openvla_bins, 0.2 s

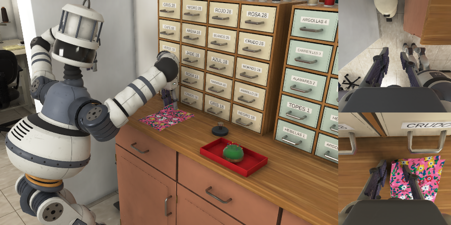R 11 -38 1531, 13 86 50, 66 30 -69, 41. L -373 -223 1587, 0 92 40, 68 30 -67, 30. Camera 1462, 0 -92 -40

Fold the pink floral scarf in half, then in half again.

128 128 128 128 128 128 56 128 128 128 128 128 128 63
